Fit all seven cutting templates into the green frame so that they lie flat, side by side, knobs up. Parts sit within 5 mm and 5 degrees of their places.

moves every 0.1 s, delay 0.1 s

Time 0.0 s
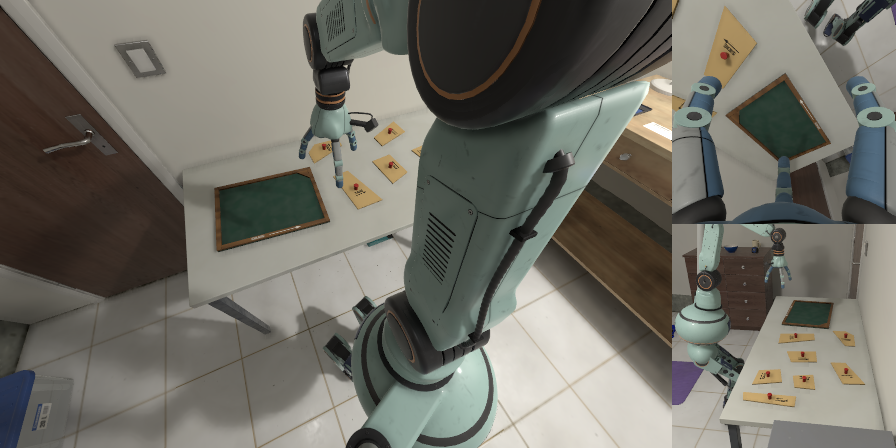C557 R499600365500600500427500431142t500418647i571541647m429541647e526508288

hold
B501499500
B502495500
B505490500
B508484500
B510479500
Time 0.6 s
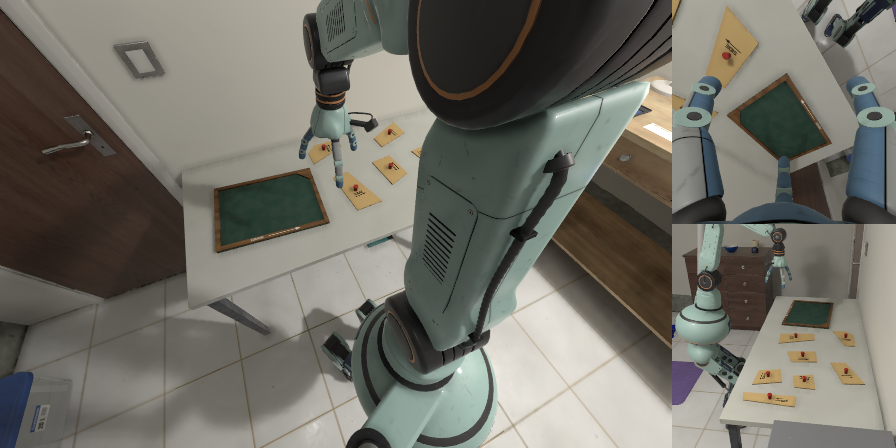C557 R499600365500600500427500431142t500418647i571541647m429541647e527508290

B512476500
B513472500
B515469500
B516467500
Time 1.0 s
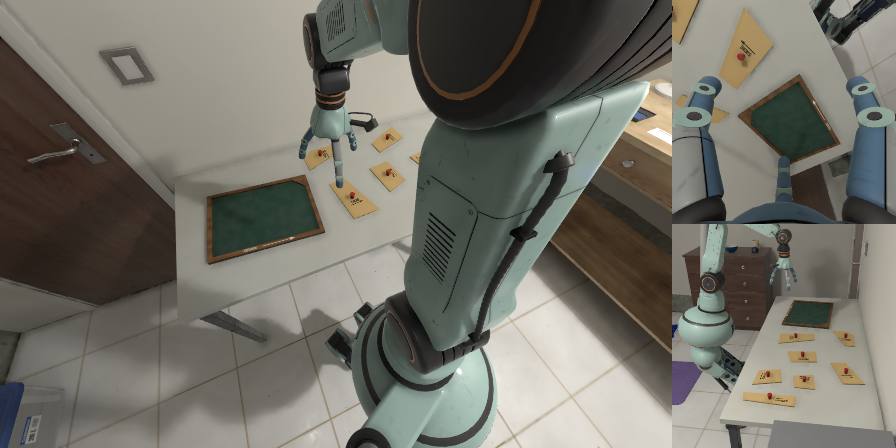C557 R499600365500600500427500431142t500418647i571541647m429541647e527508290

B517465500
B518464500
B518463500
B517464500
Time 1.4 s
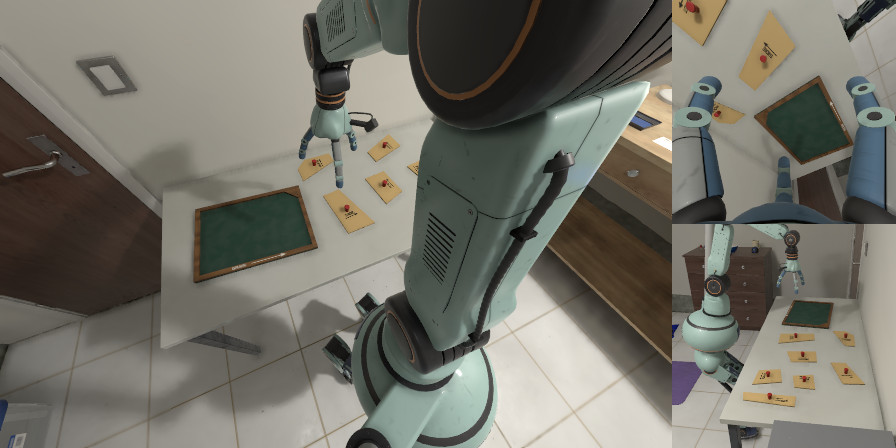C557 R499600365500600499427500431142t500418647i571541647m429541647e527508290

B517464500
B516468500
B515469500
B513473500
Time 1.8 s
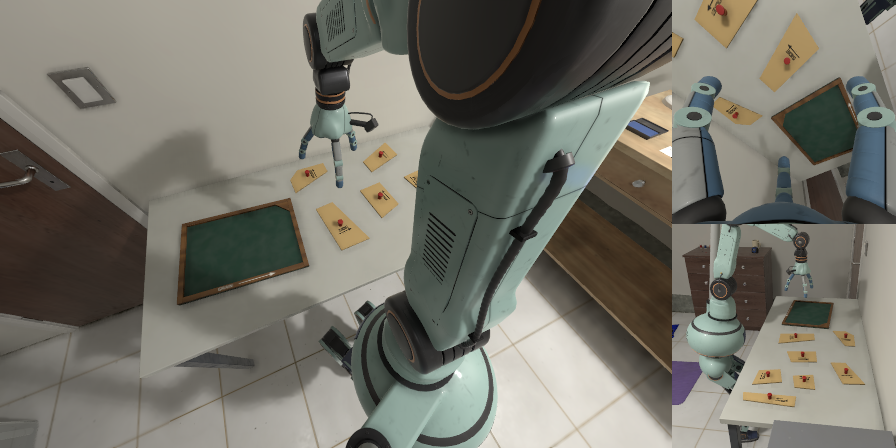C557 R499600365500600499427500431142t500418647i571541647m429541647e527508290

B512477500
B510481500
B507485500
B504490500
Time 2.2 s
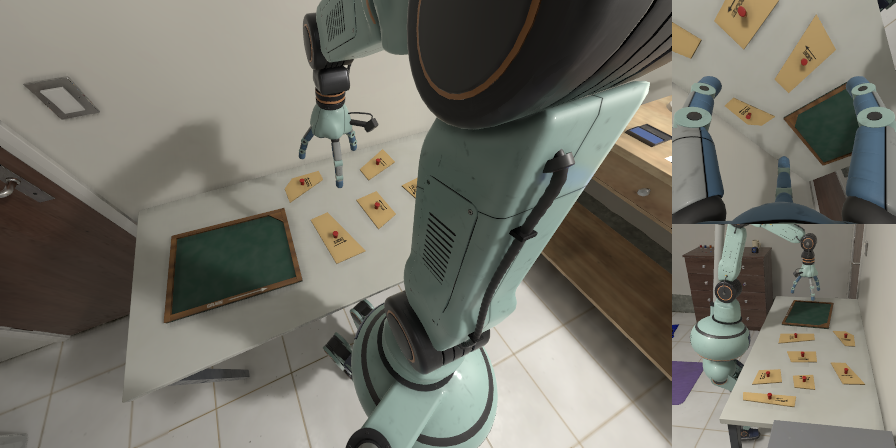C557 R499600365500600499427500431142t500418647i571541647m429541647e527508289

B502496500
hold
hold
hold
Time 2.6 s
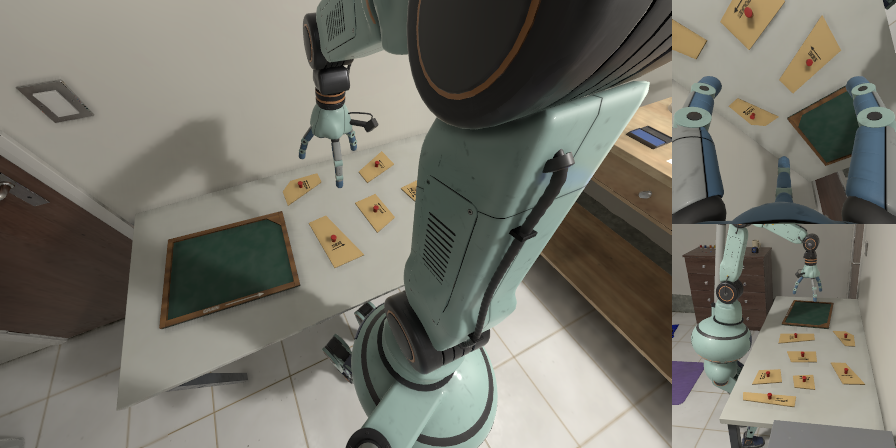C557 R499600365500600499427500431142t500418647i571541647m429541647e526508288

hold
R499503502t500508500i493496500m507496500
R496508504t500512500i490494500m510494500
R493515508t500511500i490495500m510495500
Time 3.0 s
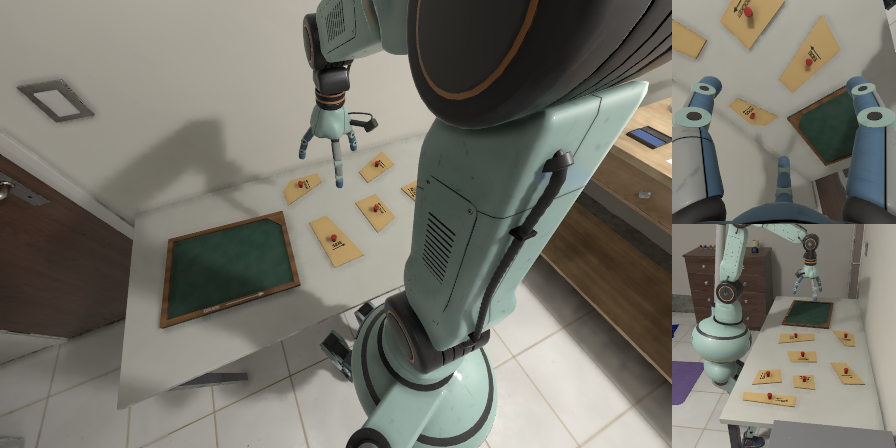C557 R498601366500600499427500431138t500423647i567538647m433538647e526509290

R491521513t500508499i491495499m509495499
R488526516t500506500i491495500m509495500
R486529518t500505500i491494500m509494500
R485530519t500506500i490494500m510494500
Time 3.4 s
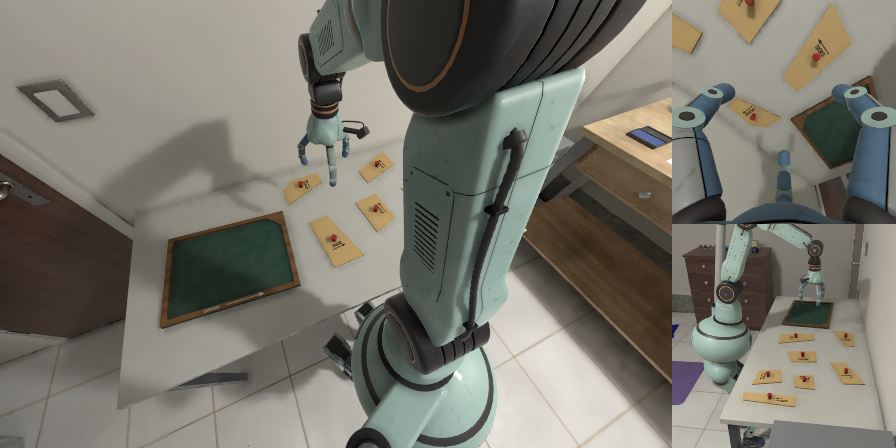C557 R494611371500600499427500431112t500434647i555532647m445532647e521513300

R486530519t500507500i490494500m510494500
R486529519t500508500i490494500m510494500
R485529520501499501500t500508500i490494500m510494500
R484528521t500508500i490494500m510494500
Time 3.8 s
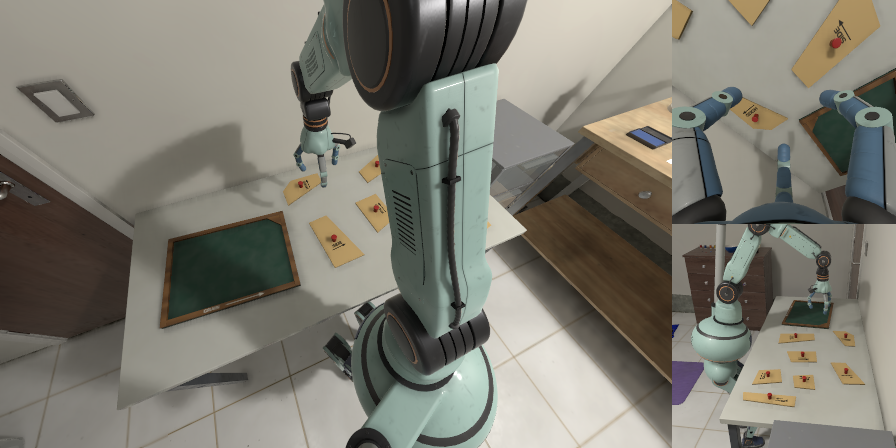C557 R488624380500600499428500431088t500443647i543525647m457525647e516519312

R483528521t500508500i489494500m511494500
R483527521t500509500i489494500m511494500
R484526522t500511500i489494500m511494500
R484525522t500512500i489494500m511494500
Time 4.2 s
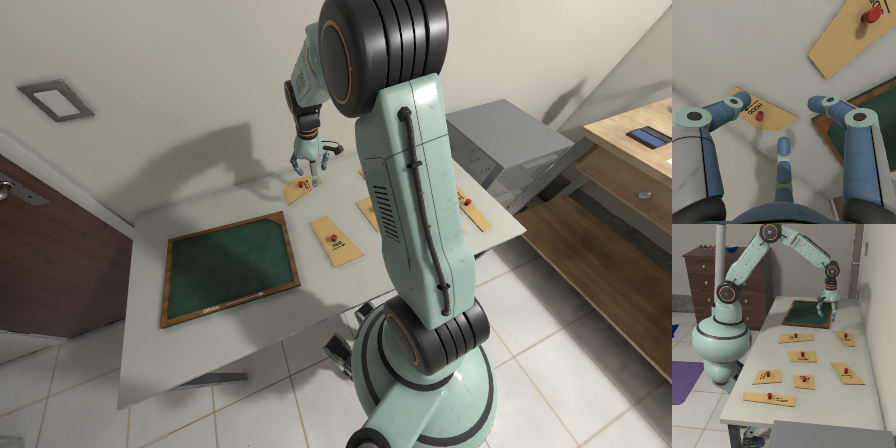C557 R481636389500600499428500431062t500453647i531518647m469518647e510529323

R483525521t500512500i495497500m505497500
R484523521t500512500i495497500m505497500
R485521520t500513500
R486518518501499500500t500507497i488493495m512493495
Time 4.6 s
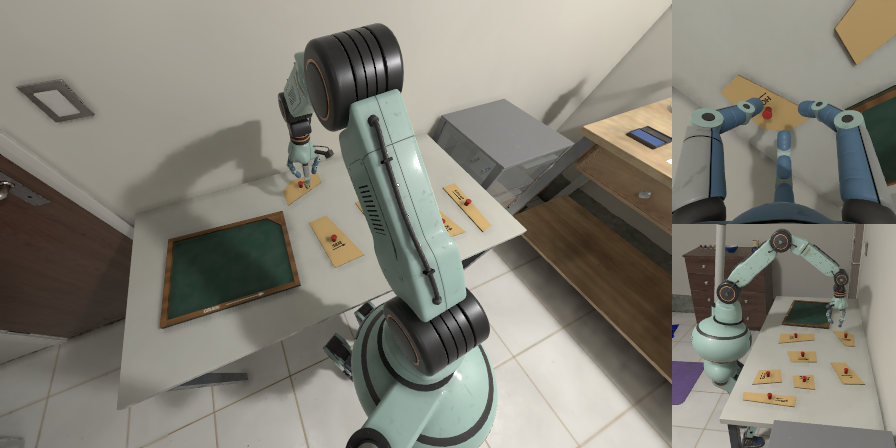C557 R473648400500600499428500431037t500471647i522513647m478513647e504541333

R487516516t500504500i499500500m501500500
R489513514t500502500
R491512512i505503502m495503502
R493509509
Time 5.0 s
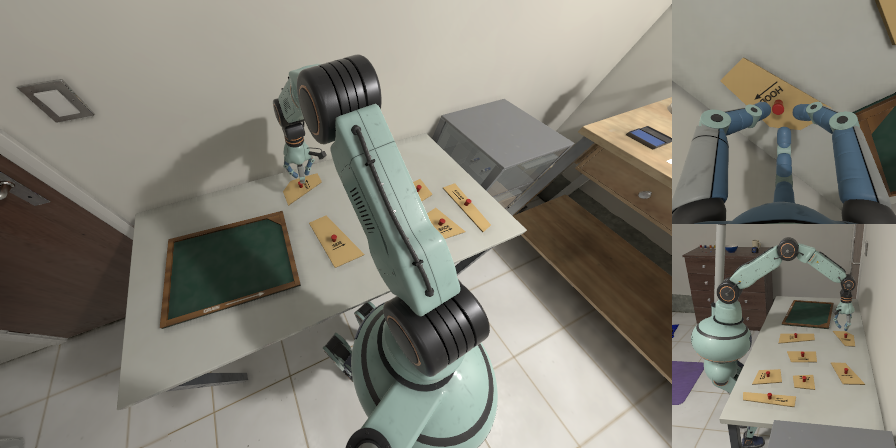C557 R468653406500600500429500430031t500475646i520512646m480512646e501549338

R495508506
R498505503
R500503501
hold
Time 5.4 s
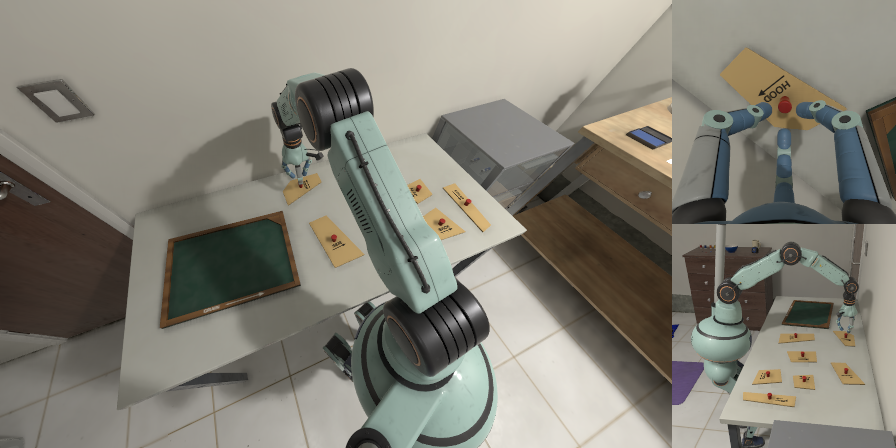C557 R466656408500600500429500430033t500476646i521513647m479513647e500552339

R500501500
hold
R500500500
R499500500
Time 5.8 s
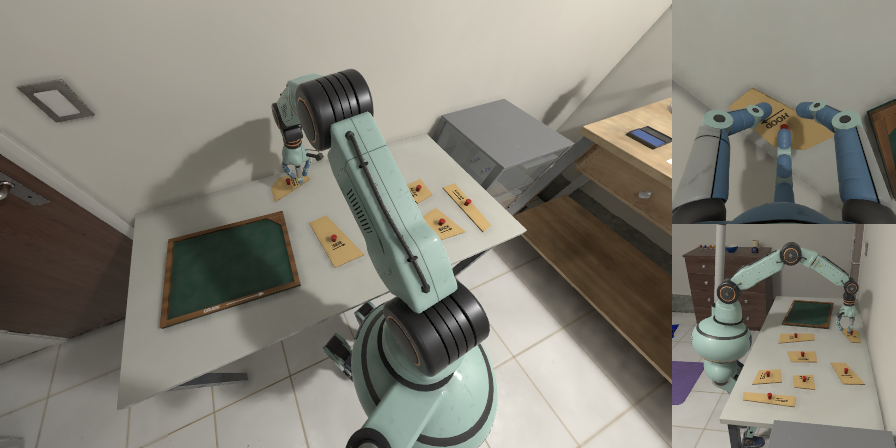C557 R467657408500600500429500430033t500476646i521513647m479513647e500552339

R495500501
R489500503
R482500506
R476502507
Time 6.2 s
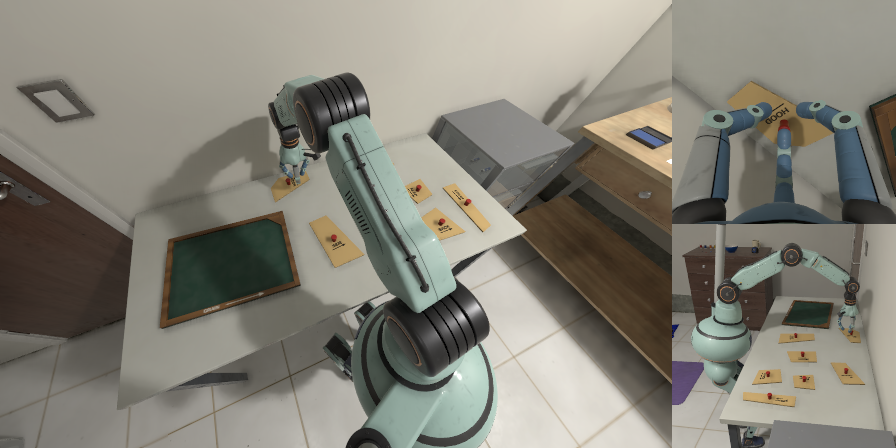C557 R462657409500600500429500430033t500476646i521513647m479513647e498555340

R476506506
R481511505
R489517503
R496520501
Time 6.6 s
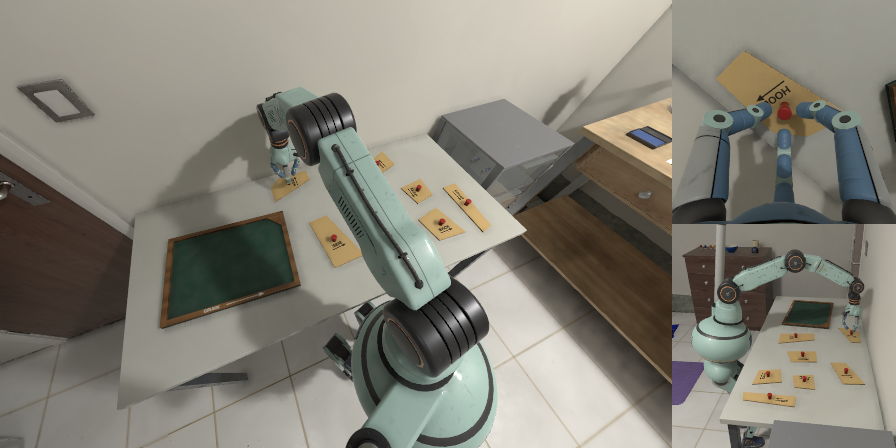C557 R454661411500600500429500430033t500476646i521513647m479513647e494564342

R499515500
R500508500t500504500i495497500m505497500
R500504500
Rt500504501
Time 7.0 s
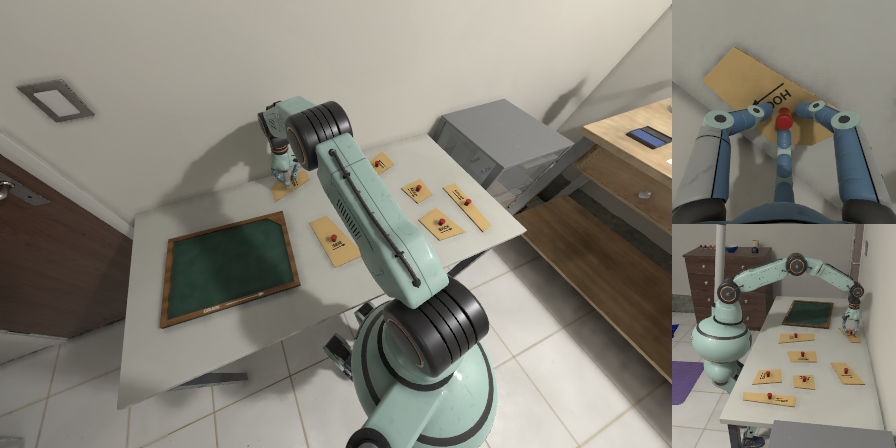C557 R454666411500600500429500430026t500479646i518511647m482511647e493567343

Rt500504501i495497500m505497500
Rt500505500i495497500m505497500
Rt500506500i495497500m505497500
Rt500506500i495497500m505497500
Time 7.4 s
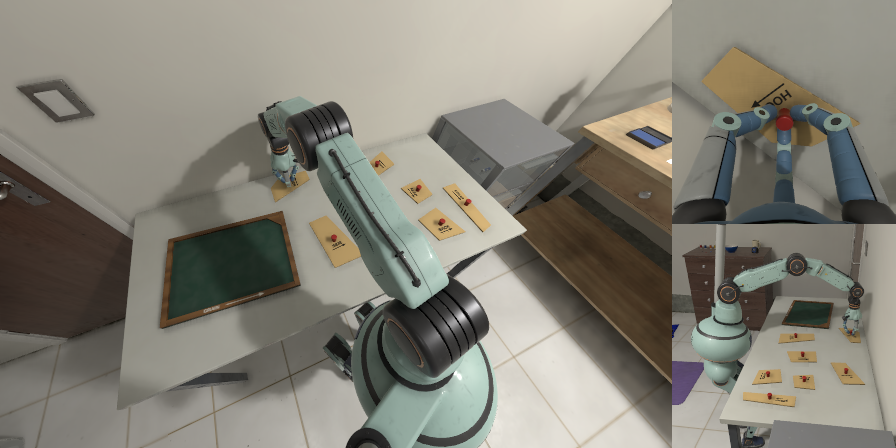C557 R454666412500600500429500430015t500484647i513508647m487508647e493567343

Rt500506500i497498500m505497500
Rt500510495i487492492m513492492
Rt500519488i475485481m525486481
R500499500t500526481i467481470m532481470
R500494500i468482472m531482472
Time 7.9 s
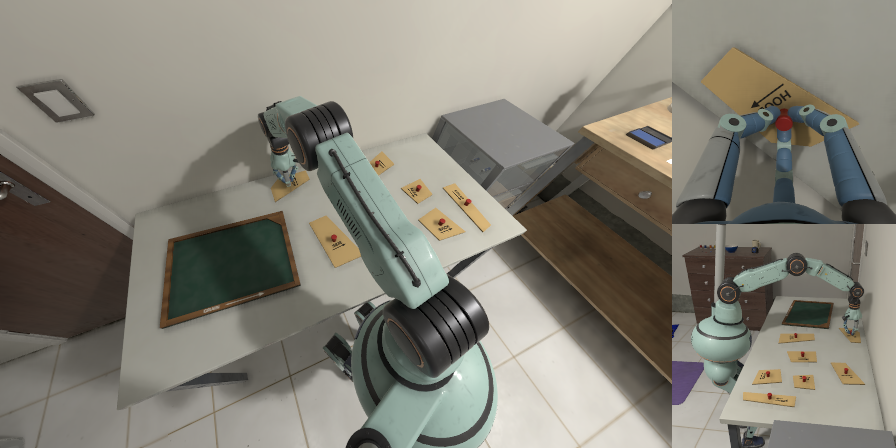C557 R454666411500600500429500430009t500487646i511507647m490506646e493567343

R500488500t500525483i469482473m530482473
R500484498500501500500i469482474m530482474
R499480494500504500500t500524484
R497476484500512500500
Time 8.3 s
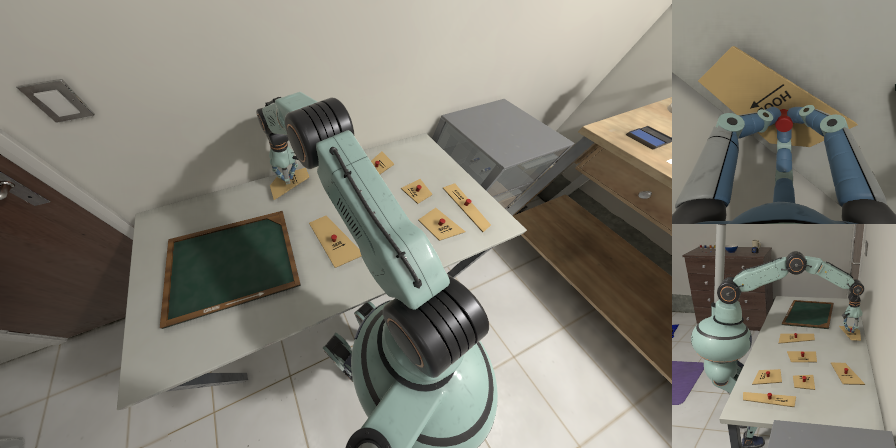C557 R453659410500600500427500432009t500487646i511507646m490506646e494562341

R496474473499521500500
R495480465499526500500
R494488461500529500500
R493495461500529500500
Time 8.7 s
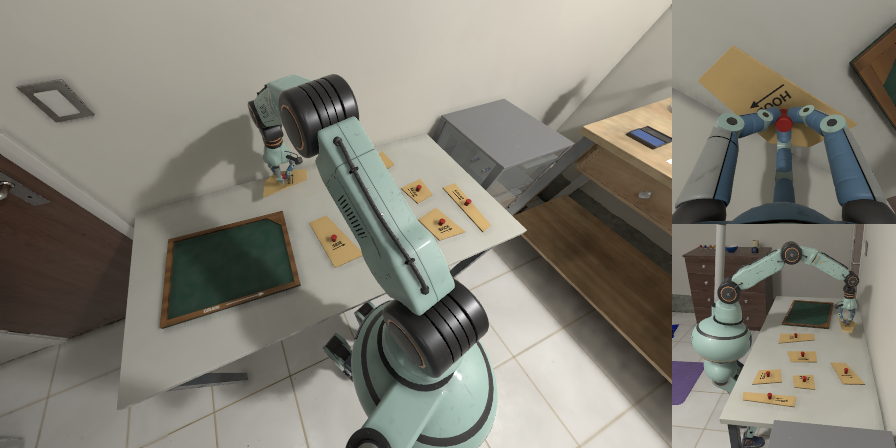C557 R452651399500600500409500457009t500487646i511507646m490506646e494548332

R493498460499530500500
R494500460499530500500
R494500460499530500500
R493500460499530500500
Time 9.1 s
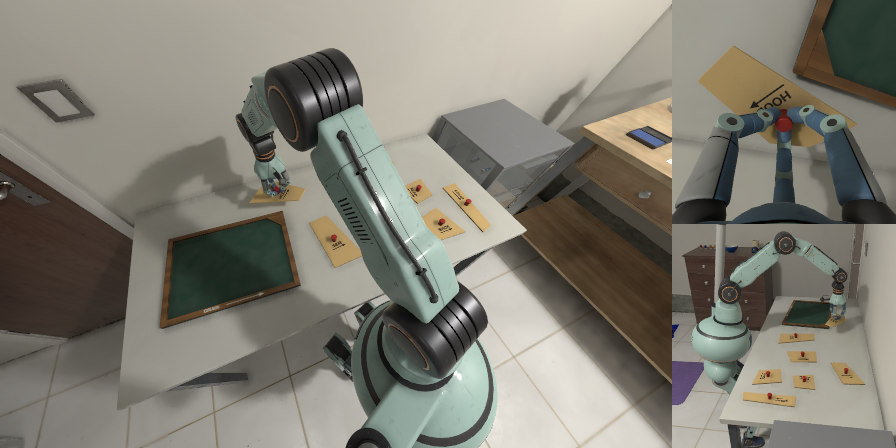C557 R449651381500600500400500501009t500487646i511507646m490506646e494538323

R493500460500530500500
R494501460500530500500
R494502461499530501500
R494506463499528501500
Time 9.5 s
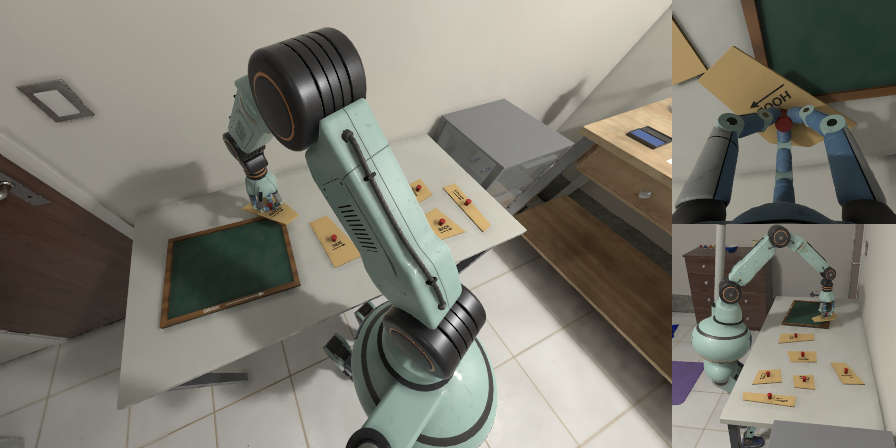C557 R445651361500600501414500551009t500487646i511507646m490506646e493532315

R494510467499525500500
R495514473499520500500
R497517481499514500500
R499514490500508500500
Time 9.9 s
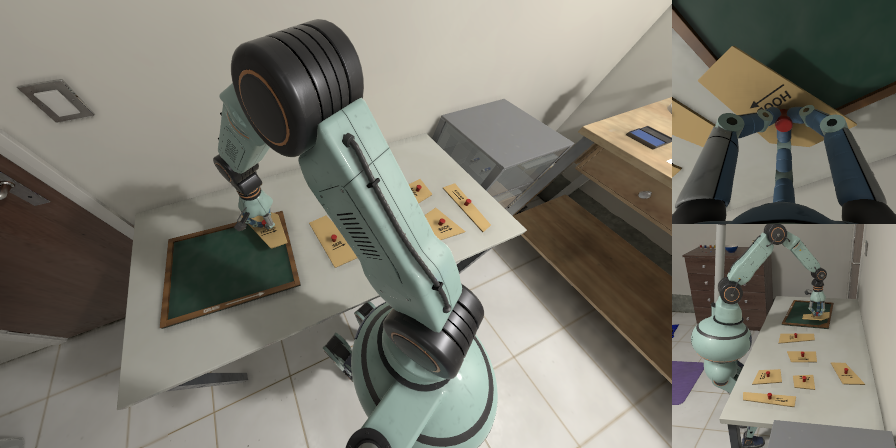C557 R443657349500600500433500574009t500487645i511507646m490506646e491532311

R499509497500504500500
R500505499
hold
hold
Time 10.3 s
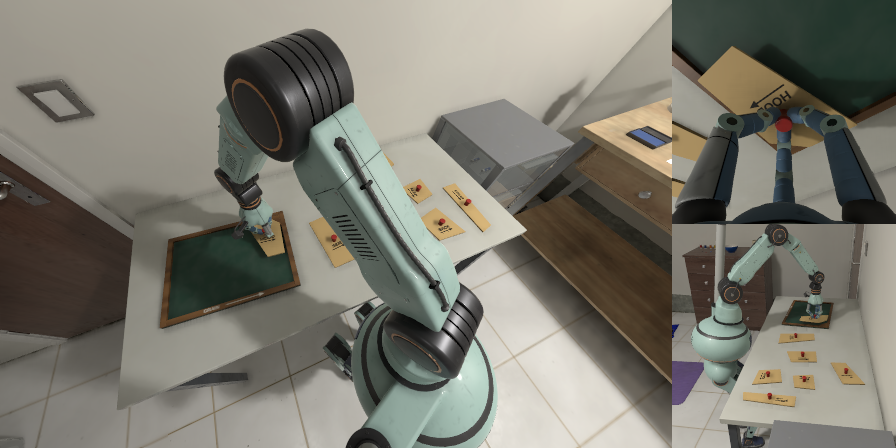C557 R443660348500600500435500576009t500487645i511507646m490506646e490533312

hold
R500503500501498501500
R501506500501497501500
R501507500501498501500
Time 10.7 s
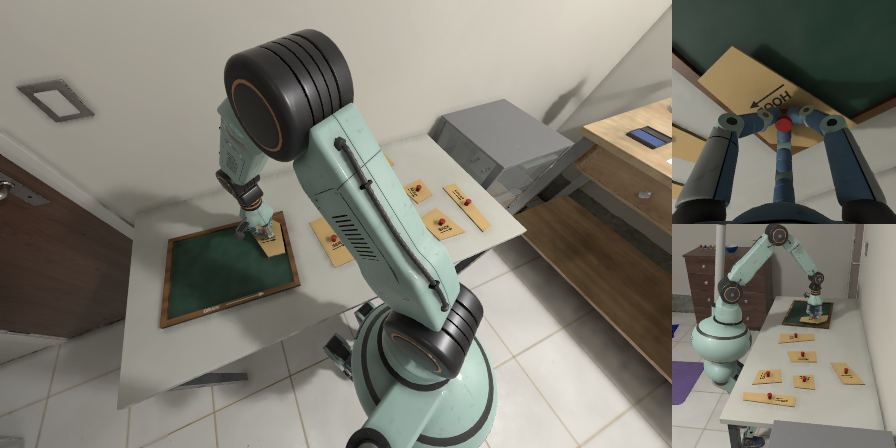C557 R444661348499600501434499575009t500487645i511507646m490506646e489533312

R500507501
R500506500
R500505500
R501504502
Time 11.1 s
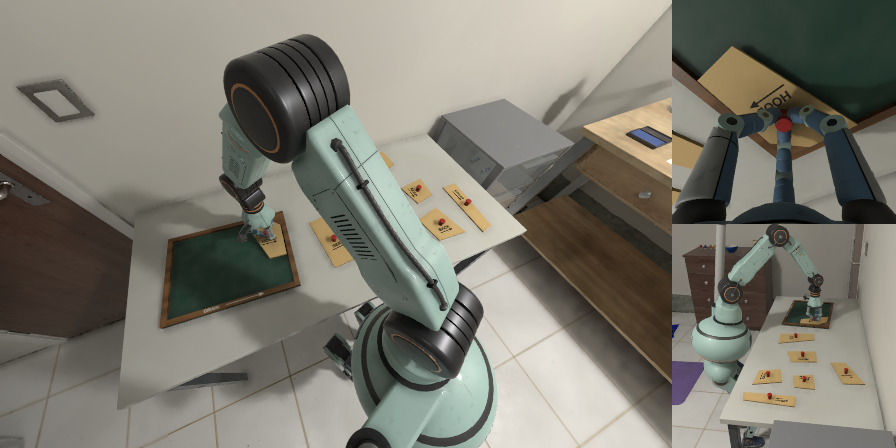C557 R444664348499600501433498574009t500487645i511507646m490506646e488534313

R501502503
R501501502
R500501501
R500501501
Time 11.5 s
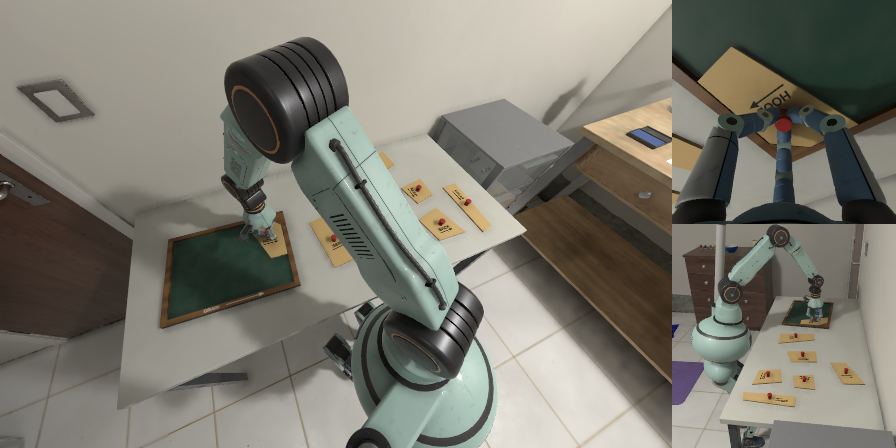C557 R444664349499600501433498574009t500487646i511506646m490506646e488535313

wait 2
R500499501t500513493i483490489m517491489
Rt500499500i499500500m501500500
R500498500t500498500i502501500m498501500
Rt500497500i503502500m497502500
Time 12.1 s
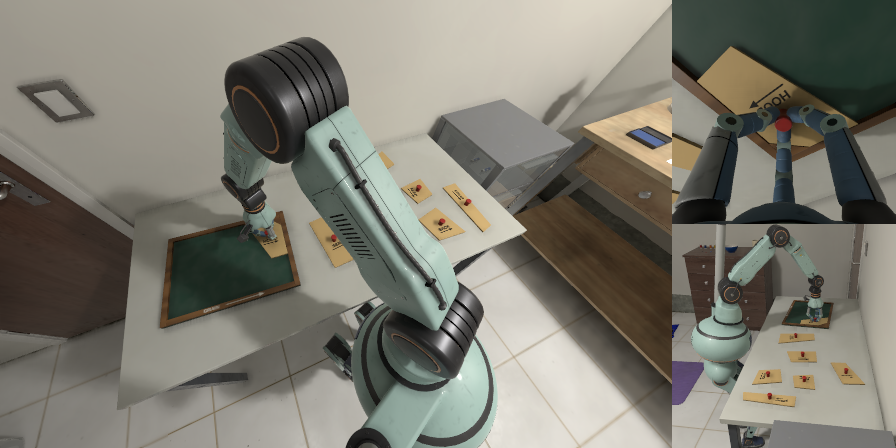C557 R444664349499600501433498574012t500485646i512506647m489506647e488535313

R500499500t500491500i509506500m491506500
R500498500t500489500i510506500m490506500
R500495500t500493500i507504500m493504500
R500491500t500499500i502501500
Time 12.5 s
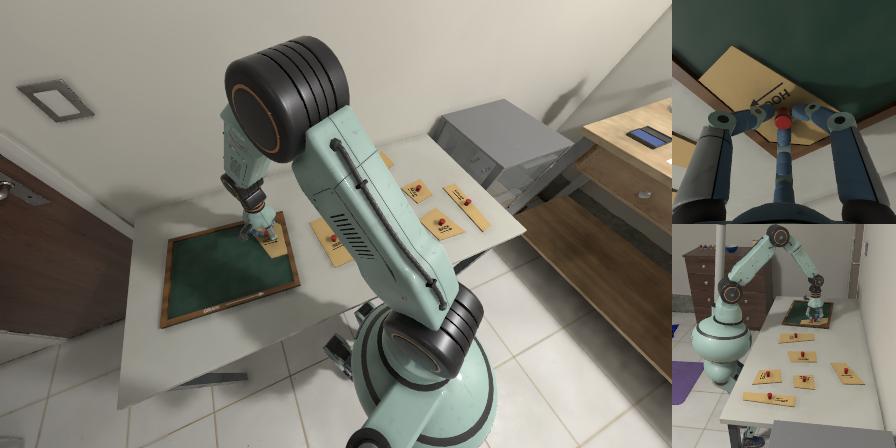C557 R444663349499600501433498574031t500475646i520512647m480512646e489534313

R500484500
R501479500
R506480501
R513482503
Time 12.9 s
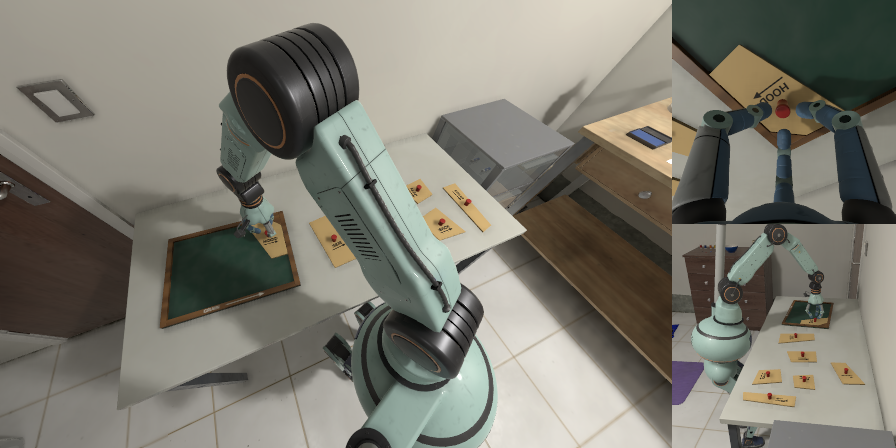C557 R444656349498600502433498574032t500476646i521512647m479512646e493530310

R529484506
R544486509
R554490511
R557494511
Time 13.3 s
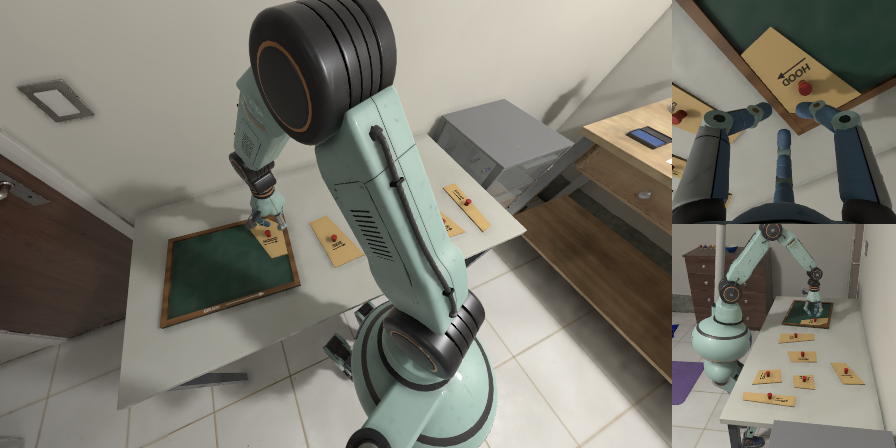C557 R459649352498600502433497574032t500476646i521512647m479512646e503522308

R557497511499501499500
R558499511
R559500512
R558501512
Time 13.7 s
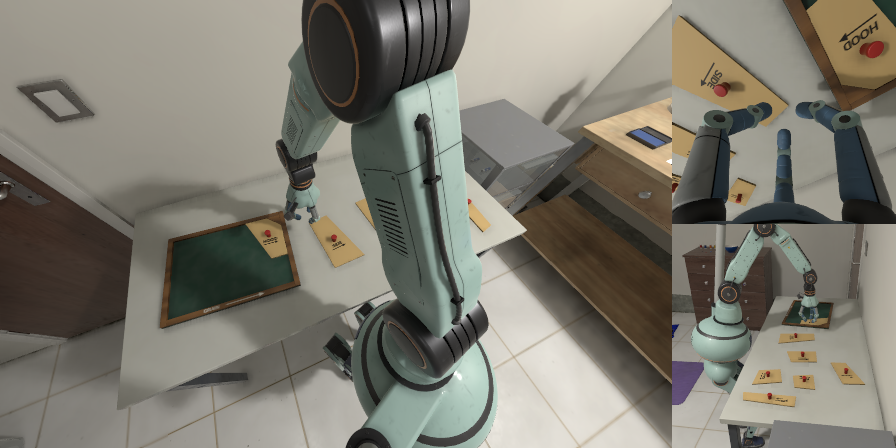C557 R484648357498600500434498575032t500476646i521512647m479512646e514518308

R557500511
R557500511500501498500
R558500512
R558501512
